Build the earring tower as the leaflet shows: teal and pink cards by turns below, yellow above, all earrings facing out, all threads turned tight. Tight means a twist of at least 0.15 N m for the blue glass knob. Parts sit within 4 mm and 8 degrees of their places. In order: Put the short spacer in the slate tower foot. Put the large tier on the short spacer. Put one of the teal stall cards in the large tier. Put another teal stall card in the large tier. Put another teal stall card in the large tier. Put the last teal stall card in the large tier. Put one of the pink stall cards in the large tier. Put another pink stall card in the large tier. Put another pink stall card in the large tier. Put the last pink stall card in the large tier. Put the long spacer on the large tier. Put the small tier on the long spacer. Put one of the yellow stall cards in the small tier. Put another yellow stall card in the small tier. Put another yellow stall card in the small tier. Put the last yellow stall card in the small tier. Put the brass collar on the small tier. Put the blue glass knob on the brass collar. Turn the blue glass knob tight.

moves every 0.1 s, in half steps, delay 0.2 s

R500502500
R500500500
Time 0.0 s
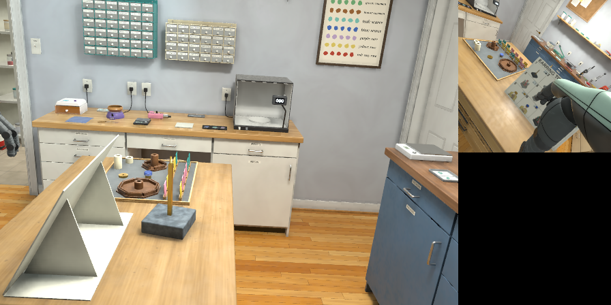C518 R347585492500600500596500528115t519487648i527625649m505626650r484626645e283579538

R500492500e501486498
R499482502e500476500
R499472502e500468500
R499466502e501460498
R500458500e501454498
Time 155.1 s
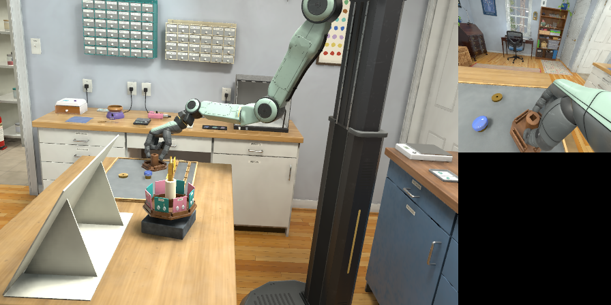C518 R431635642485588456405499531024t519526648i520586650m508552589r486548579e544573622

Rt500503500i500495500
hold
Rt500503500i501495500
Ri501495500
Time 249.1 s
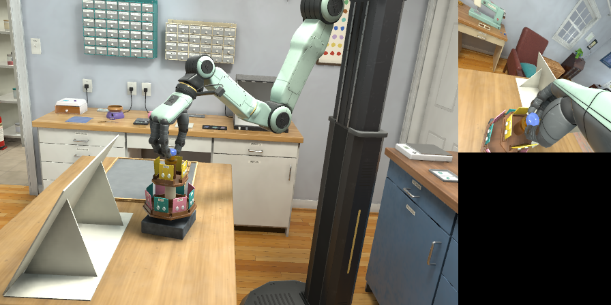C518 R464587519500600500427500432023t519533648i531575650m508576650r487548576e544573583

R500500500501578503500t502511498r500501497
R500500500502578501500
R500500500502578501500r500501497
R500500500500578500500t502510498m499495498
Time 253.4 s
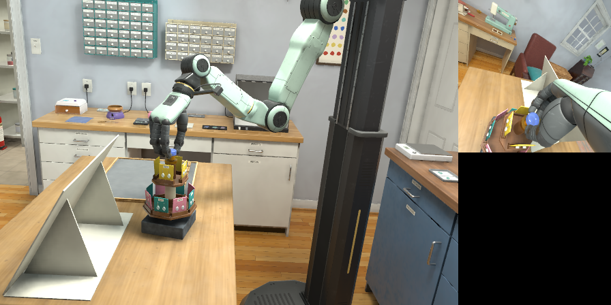C518 R464587519500600500436500423023t519534648i530577649m508576650r487549576e542572583

R499500497502578501500r500501497
R500500500502578501500r500501497
R500500500502578501500
R499500497502580501500r500501497
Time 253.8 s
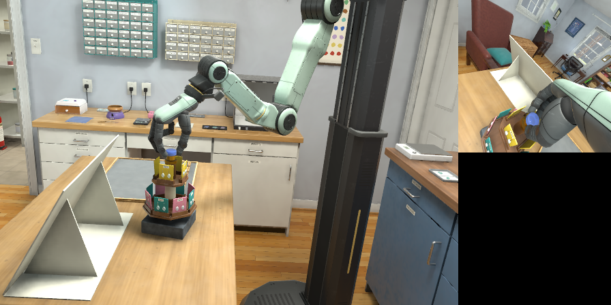C518 R464587519500600500406500465023t519534648i530576650m508576650r487549572e548573580

R499500497502576501500t501508498i500496499m500496498
R499500497502552501500t501503500i500499500m500499500r500500501
R498500499502526501500t501500500i500501500m500501500
Rt501499500
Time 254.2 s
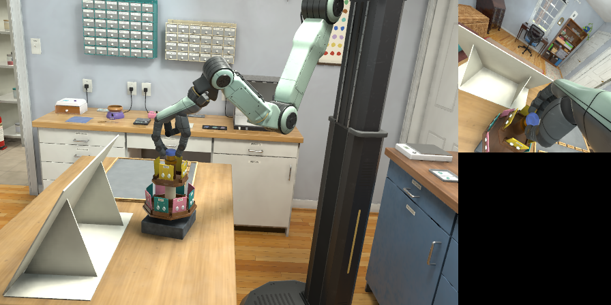C518 R464587519500600500403500524023t519534648i531577650m508576650r487550569e547570571

R500500500500496500500i500501500m500501500
R498500499500464500500t501499500i500502500m500501500
R500502500501434498500t501497500i500503500m500503500
R502500501500422500500t501494500i500506500m500508500r500499503
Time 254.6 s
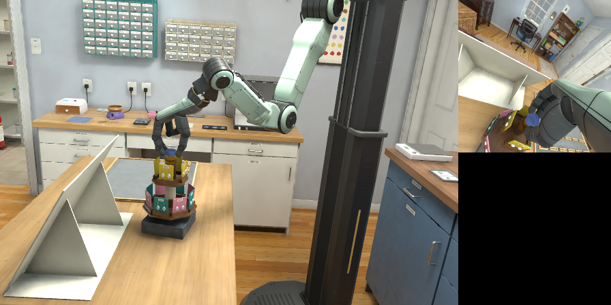C518 R463587519499600500404499530027t519532648i531578650m508577650r487550571e546569569

R501500503500422500500t500495500r500499506
R499500502500424500500t500499500m500504500r500499506
R498500499498424499500m500500499r500499505
R500500500498424499500
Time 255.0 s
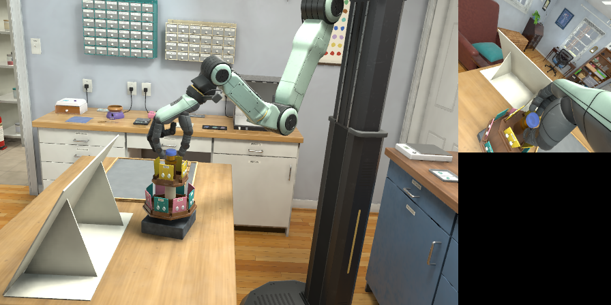C518 R464588519500600501404500472039t520526648i531584650m508585650r487549575e548573578

R499500502498424499500r500500502
R499498502498424499500
R499498502498422499500
R500500500498420499500
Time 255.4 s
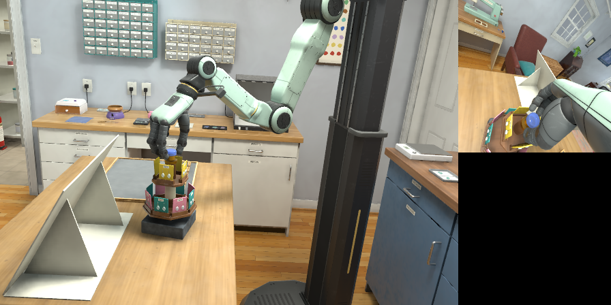C518 R464588519499600501436500423037t520528648i531584650m508584649r487548579e544573583

R498500499499418497500t499503500i500496500m500498500
R499500502499414497500t499504500i500494500m500496500
R499498502499426497500t500504500i500494500
R499498502499462497500t500504500i500494500m500496500
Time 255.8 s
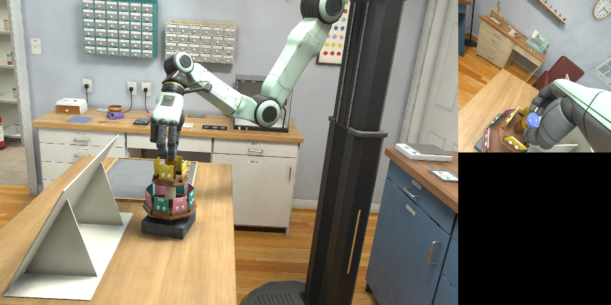C518 R464588519499600501485501401036t520528648i531583650m508584649r487548579e533568582

R500498500498504499500t500504500i500494500m500496500
R502500501500550500500t500499500i500499499m500496500
R502500501500578500500m500496500
R502500501500582500500m500496500
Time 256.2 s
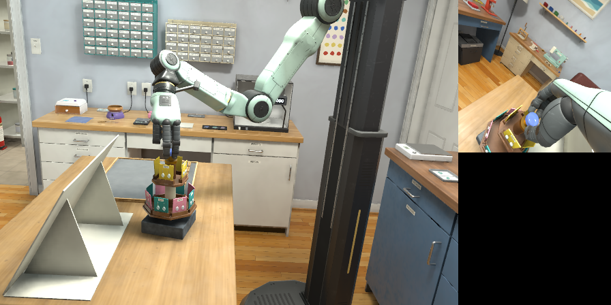C518 R463588519499600500509500400026t519532649i531577651m508578649r487548579e526564580

R500500500500582500500t501504500i499497500m500500499
R500502500500580500500t501509499i499495500m500498499r500500498
R500500500501578503500t501512497i499493499m500496498r500500496
R500500500501576503500m500495498
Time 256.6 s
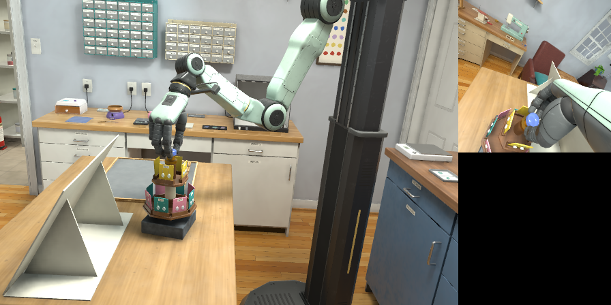C518 R463587519501600500448500414025t519532649i531576650m508577649r487548579e539571583

R500502500502576501500t501512497i499493498m500494498r500500496
R500500500502578501500r500500497
R500500500502578501500r500500497
R500500500502578501500r500501497
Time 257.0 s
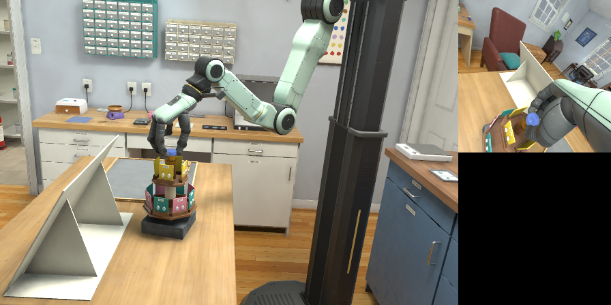C518 R464587519500600499413500452023t519533648i531576650m508576649r487548575e547574581

R500500500503578499500
R500500500503574499500t502509498i499495499m500496499r500500498
R501500498502552501500t500503500i500498500m500499500r500499501
R501500498502526501500t500499500i500501500m500501500
